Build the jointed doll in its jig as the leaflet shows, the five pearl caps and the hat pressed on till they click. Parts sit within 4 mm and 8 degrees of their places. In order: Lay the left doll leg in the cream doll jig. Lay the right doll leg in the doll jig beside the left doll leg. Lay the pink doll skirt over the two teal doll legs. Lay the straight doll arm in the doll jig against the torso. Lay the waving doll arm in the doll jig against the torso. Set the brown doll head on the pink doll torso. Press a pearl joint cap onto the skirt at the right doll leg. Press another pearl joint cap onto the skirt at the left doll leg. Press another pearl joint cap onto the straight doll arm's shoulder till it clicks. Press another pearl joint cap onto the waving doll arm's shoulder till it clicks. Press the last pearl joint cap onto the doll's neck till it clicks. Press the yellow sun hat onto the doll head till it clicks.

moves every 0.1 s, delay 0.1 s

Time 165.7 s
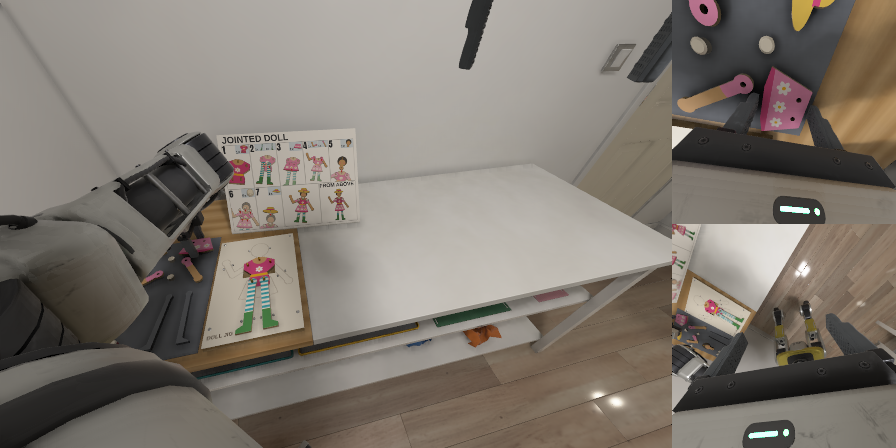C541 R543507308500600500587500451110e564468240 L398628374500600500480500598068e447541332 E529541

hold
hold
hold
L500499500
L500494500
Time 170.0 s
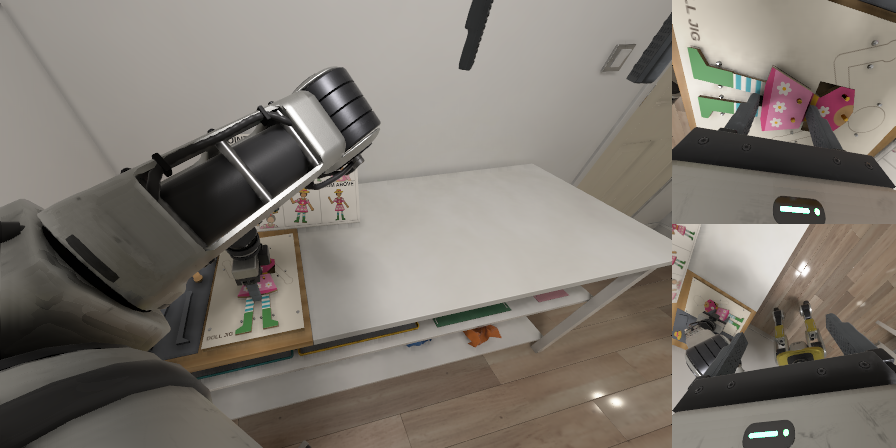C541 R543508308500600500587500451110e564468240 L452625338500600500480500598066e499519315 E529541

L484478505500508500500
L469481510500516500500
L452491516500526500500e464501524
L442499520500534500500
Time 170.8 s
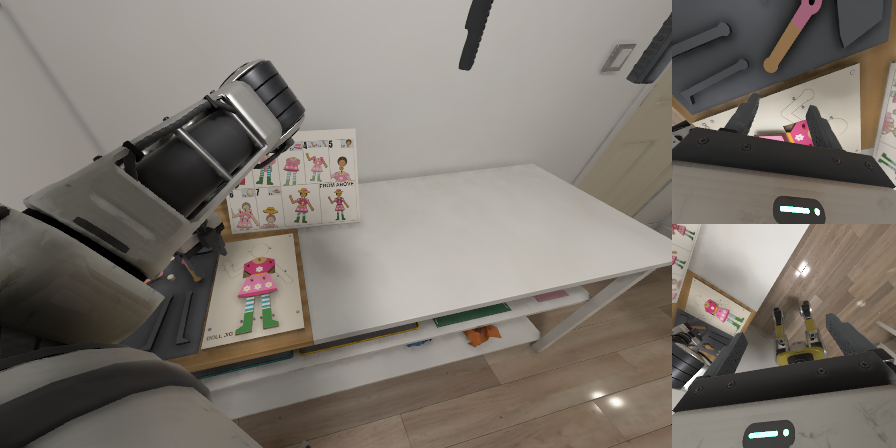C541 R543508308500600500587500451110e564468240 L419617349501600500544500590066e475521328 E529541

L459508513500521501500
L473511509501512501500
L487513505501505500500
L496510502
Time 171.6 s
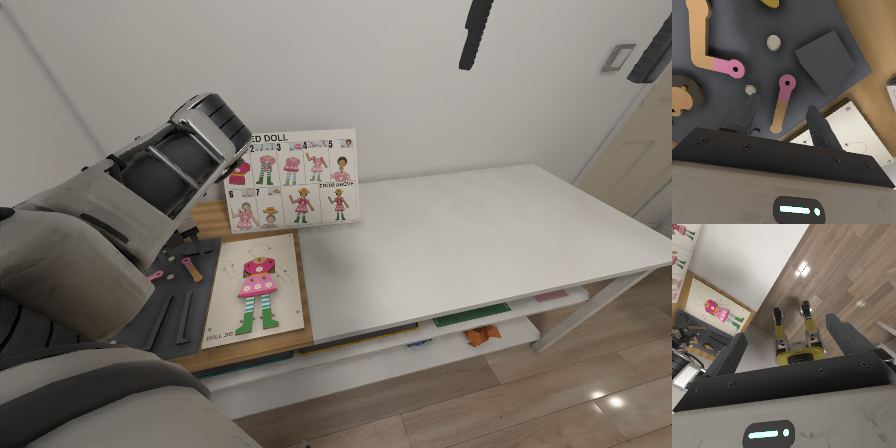C541 R543508308500600500587500451110e564468240 L401622355500600500571500570066e457529332 E529541

L500502500500500500462
L500504500
L499507500
L499508500
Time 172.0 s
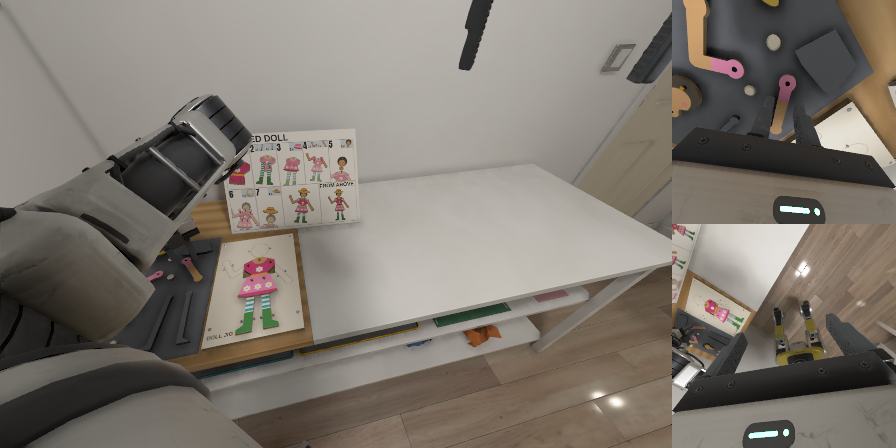C541 R543508308500600500587500451110e564468240 L401624355500600500571500570028e457530333 E529541

L499509500
L500509500
L500507500
L500504500
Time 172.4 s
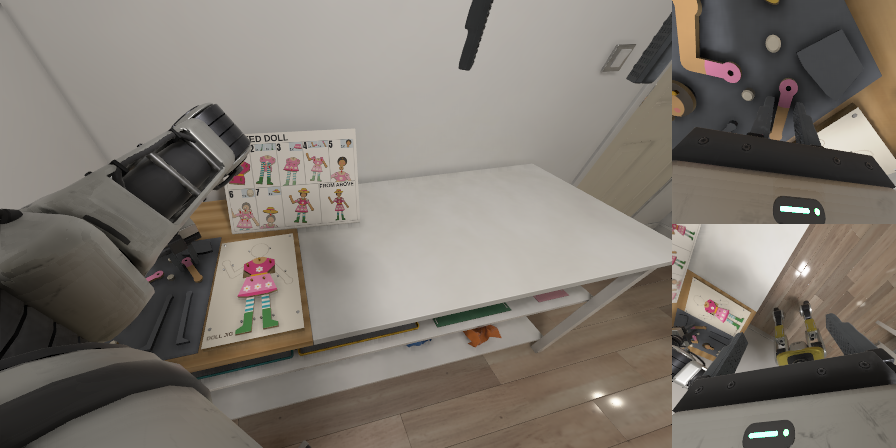C541 R543508308500600500587500451110e564468240 L400628355500600500571500570028e456533333 E529541

L500502500
hold
hold
L500500500500500500480
hold
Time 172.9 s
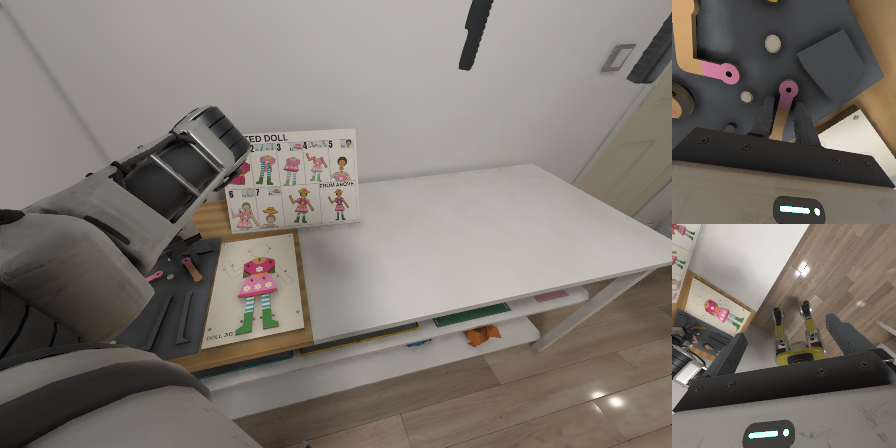C541 R543508308500600500587500451110e564468240 L400628355500600500571500570028e456533333 E529541

hold
hold
L500499500
L500494500
L501487500
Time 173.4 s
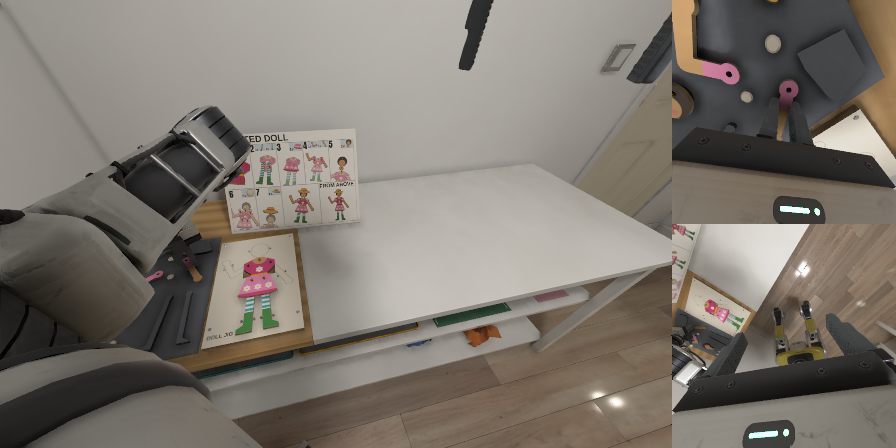C541 R543508308500600500587500451110e564468240 L400628355500600500571500570015e456533333 E529541

L505479500
L513474500
L530479499
L548489498
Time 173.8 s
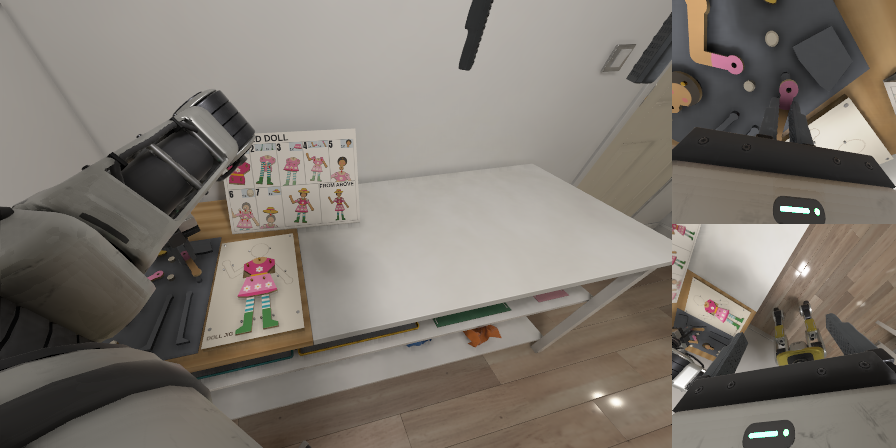C541 R543508308500600500587500451110e564468240 L405619355500600500571500570015e464525332 E529541

L559496498
L563499498e547487484
L564500498
L562500498
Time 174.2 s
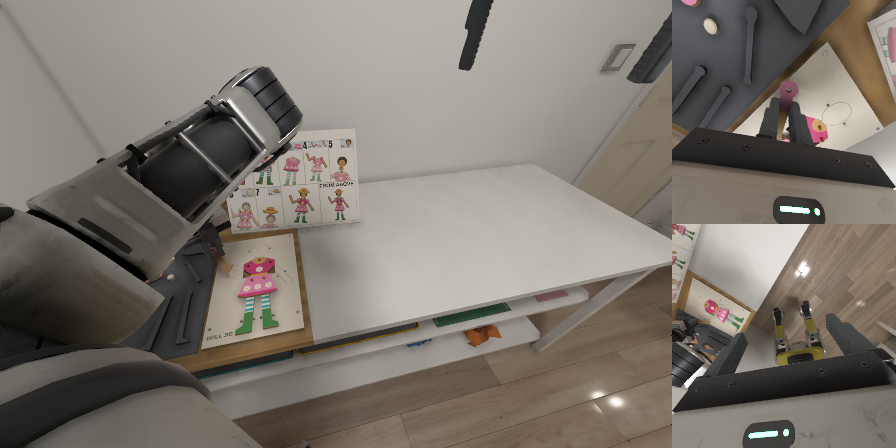C541 R543508308500600500587500451110e564468240 L430617354500600500571500570015e484520325 E529541

L558501499
L552502499
L541507498
L530512499
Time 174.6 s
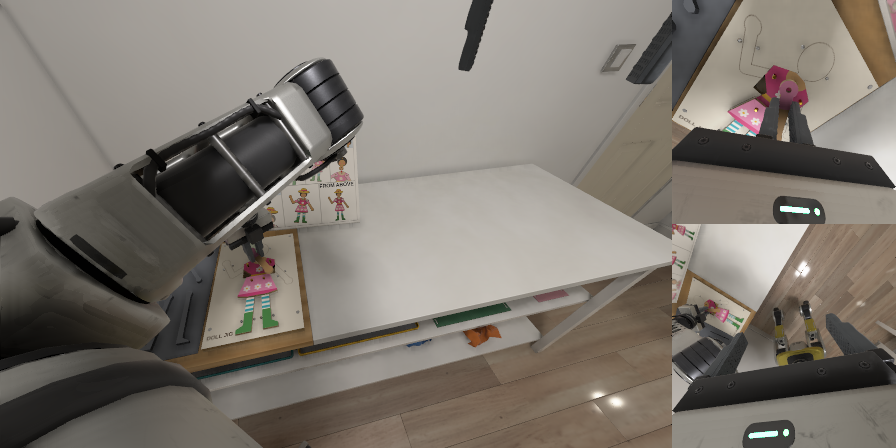C541 R543508308500600500587500451110e563468240 L451617353500600500571500570015e496519317 E529541

L516514500
L506512500
L501507500
hold
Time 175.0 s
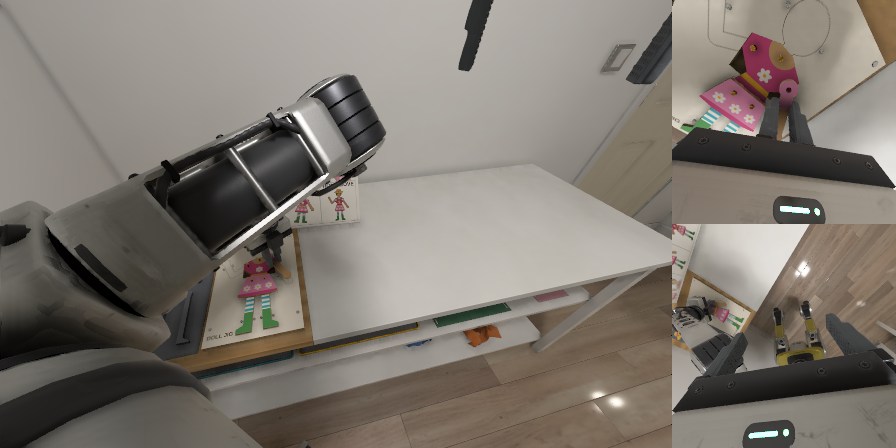C541 R543508308500600500587500451110e564468240 L460623353500600500571500570015e500522315 E529541

hold
hold
L500501500
L500503501
L500504501
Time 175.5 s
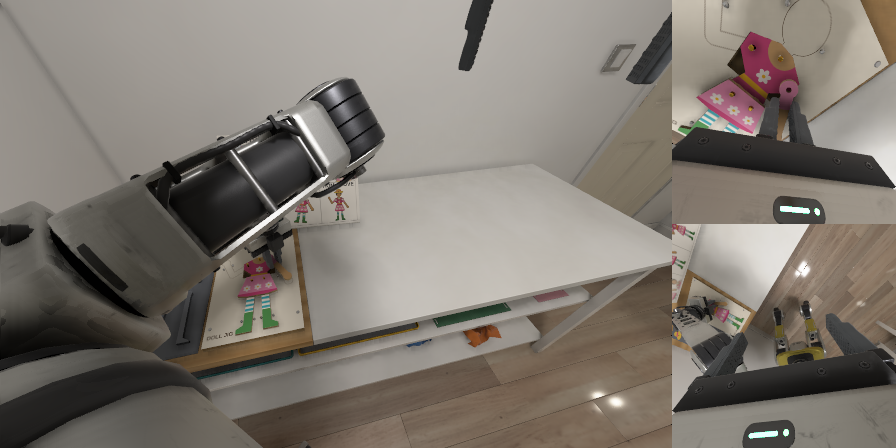C541 R543508308500600500587500451110e564468240 L460623353500600500571500570015e500522315 E529541

L500505500
L500505500
L500505500
L500505500
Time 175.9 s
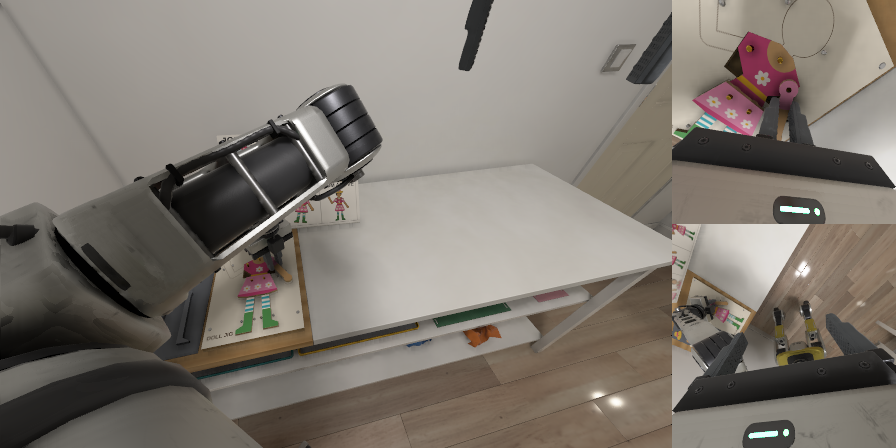C541 R543508308500600500587500451110e564468240 L460625353500600500571500570015e500524315 E529541

L500506500
L500505500
hold
hold
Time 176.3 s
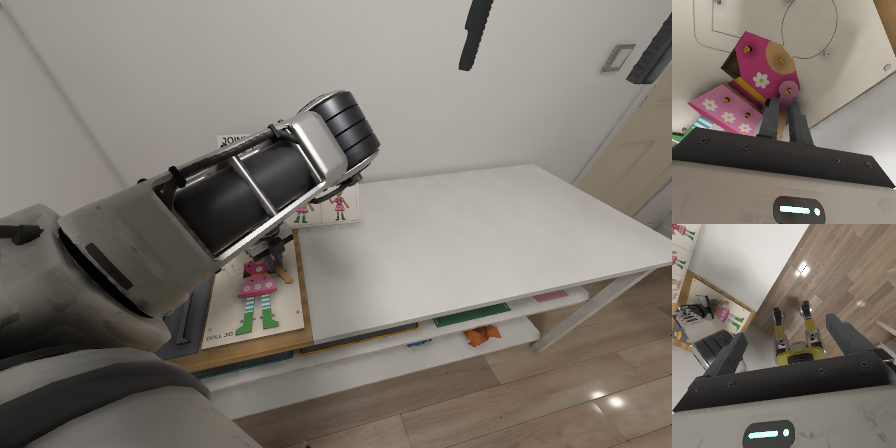C541 R543508308500600500587500451110e564468240 L460627353500600500571500570015e499525316 E529541

L500501500500500500510
L500501500500500500509
hold
hold
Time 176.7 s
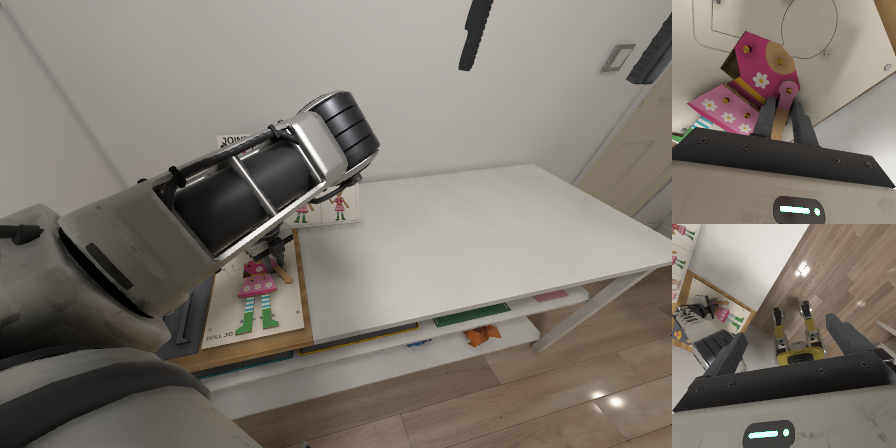C541 R543508308500600500587500451110e564468240 L460627353500600500571500570024e499525316 E529541

L500497500
L500492500
L497484500500499500500
L492476499500496500500
L479477498500490500500e491483504
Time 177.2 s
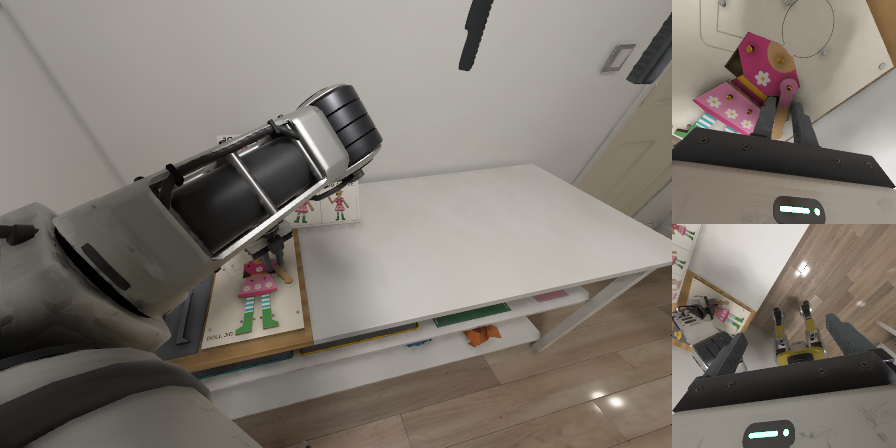C541 R543508308500600500587500451110e564468240 L459623353500600500571500571024e500521315 E529541

L462486495500482500500
L448494494500475500500
L442498494500469500500
L441500493500465500500
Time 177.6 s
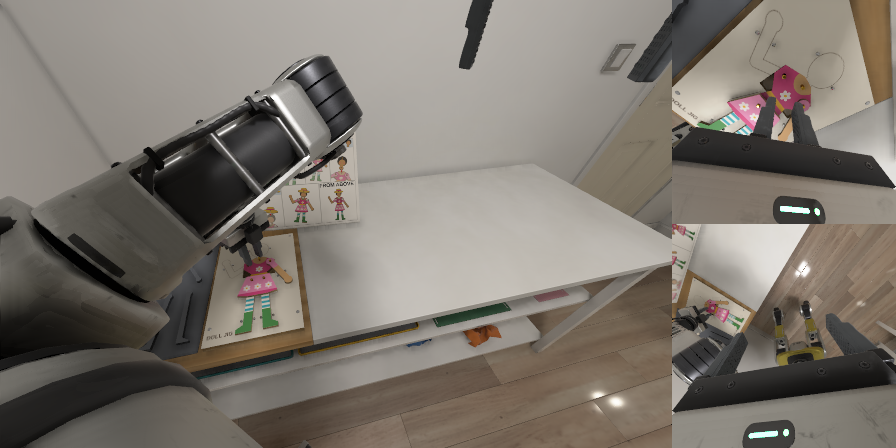C541 R543507308500600500587500451110e564468240 L445617352500600500552500586024e492518320 E529541

L443500493500463500500
L445500493500463500500
L446500494500464501500
L445500494500464501500
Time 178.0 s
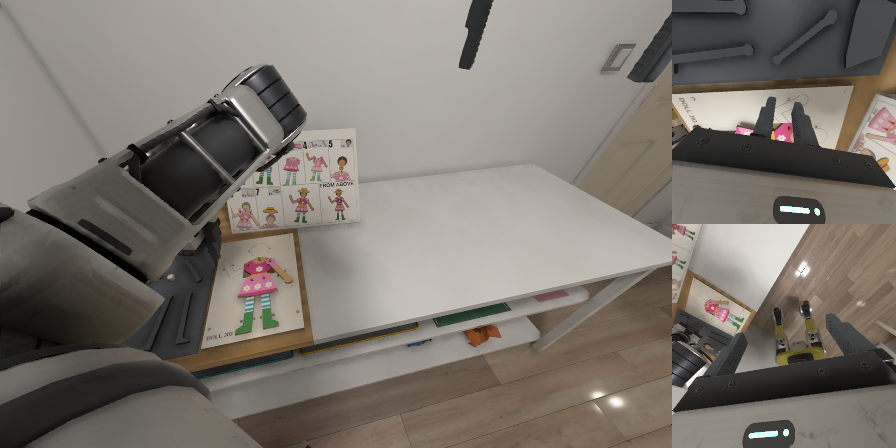C541 R543507308500600500587500451110e564468240 L420617349501600500500500600024e476521328 E529541

L443500493500464500500
L443500493500467500500
L447500494500472500500
L456503495500479501500
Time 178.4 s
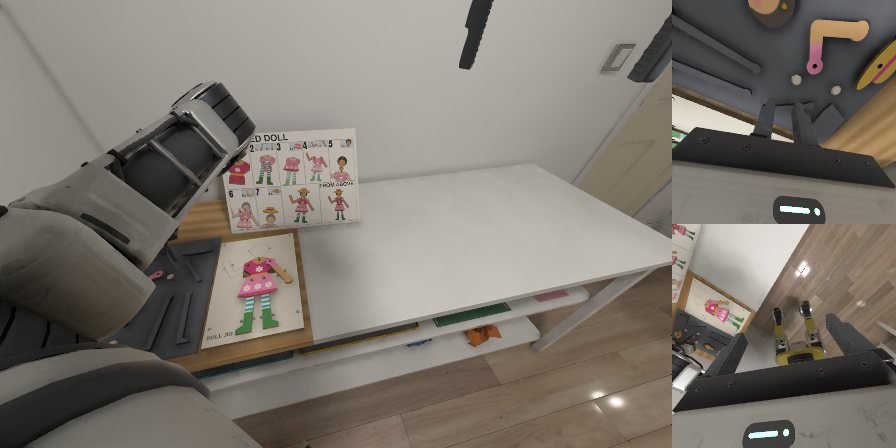C541 R543507308500600500587500451110e564468240 L393617346500600500446500584024e452528333 E529541

L466508496500485501500
L478512497500491500500
L490513499
L497509500
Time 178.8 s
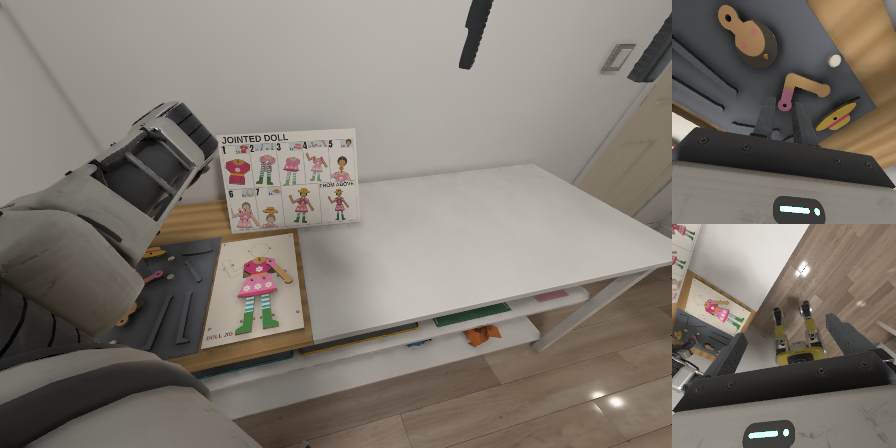C541 R543507308500600500587500451110e564468240 L380620344500600499430501572024e442533332 E529541

L500504500501500501500
hold
hold
hold
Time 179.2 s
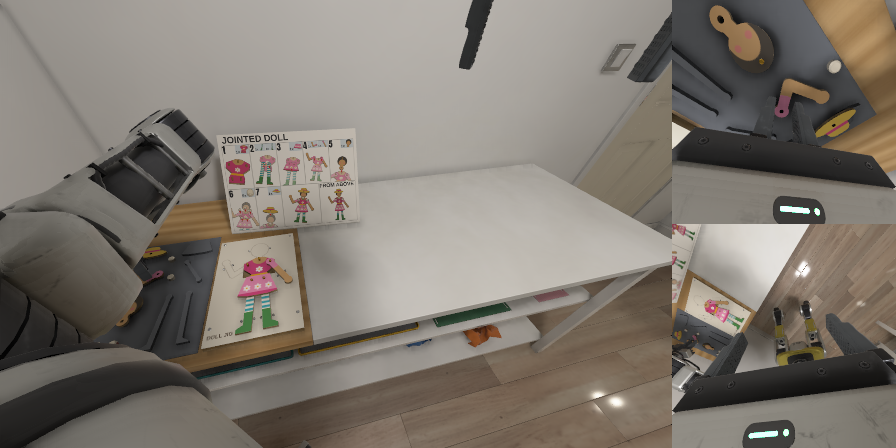C541 R543507308500600500587500451110e563468240 L380622344500600500430500572024e443534332 E529541

L500502501500500500504
L499504500
L499506500
L499508500
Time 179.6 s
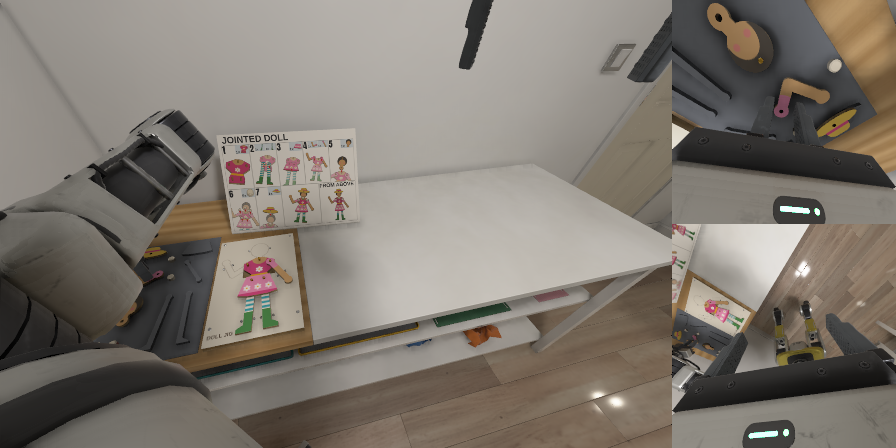C541 R543507308500600500587500451110e563468240 L379623345500600500430499572028e442535332 E529541

L500510500
L500509500
L500506500
L499504500
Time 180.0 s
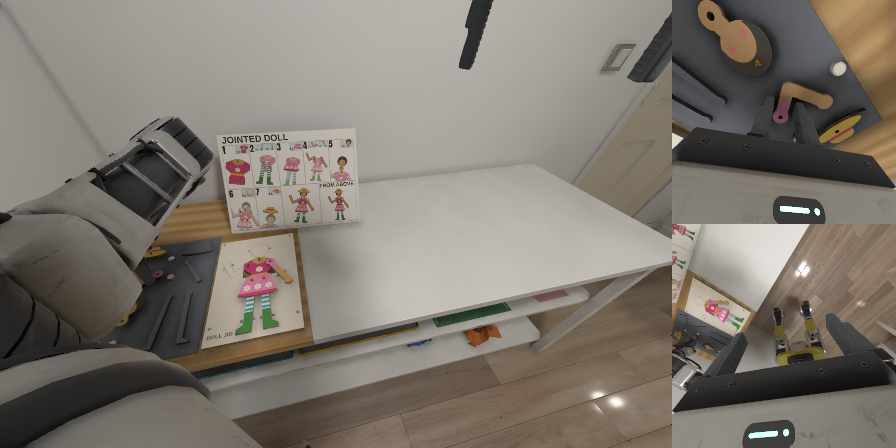C541 R543507308500600500587500451110e564468240 L379627345500600500430500572028e441536332 E529541

hold
L500501500
hold
hold
L500500500500500500480
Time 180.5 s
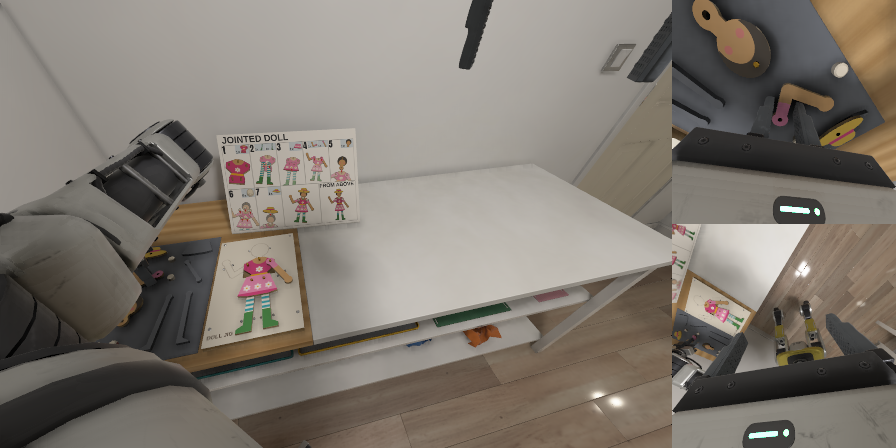C541 R543507308500600500587500451110e563468240 L379628345500600500430500572028e441537332 E529541

hold
hold
hold
L500499500
L500494500
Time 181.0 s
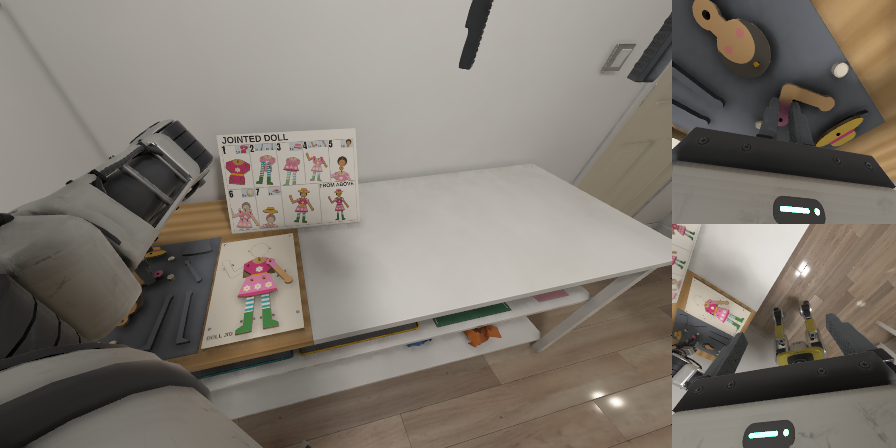C541 R543507308500600500587500451110e563468240 L379628345500600500430500572015e441537332 E529541

L501488500
L505479500
L512474501
L529479503
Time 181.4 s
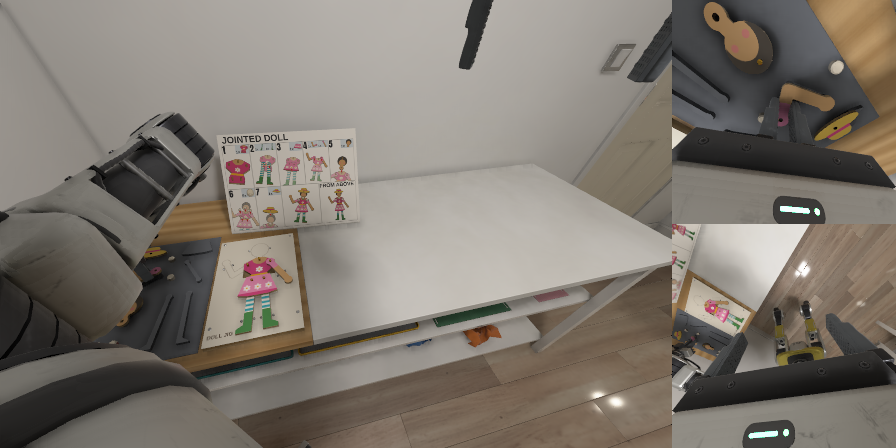C541 R543507308500600500587500451110e564468240 L381621345500600501430499572015e445532332 E529541

L546489506
L557496508
L561499508
L562500508e548488491
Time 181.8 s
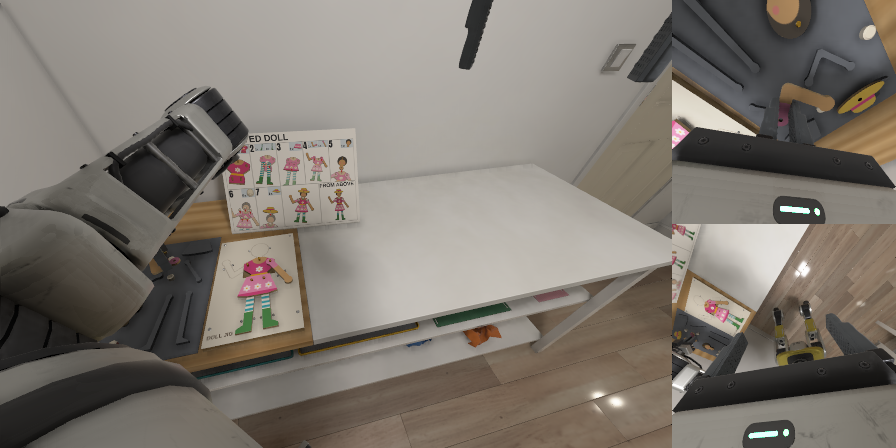C541 R543507308500600500587500451110e563468240 L397617347499600501430499572015e459527332 E529541

L562500507e547487487
L557500507
L550502506
L540507505
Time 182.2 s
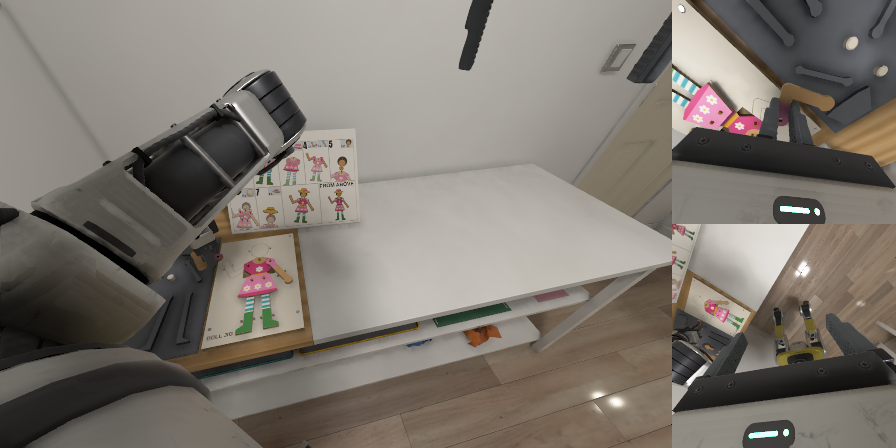C541 R543508308500600500587500451110e563468240 L426617350499600500430499572015e483522325 E529541

L528512504
L515513502
L506512501
L502507500
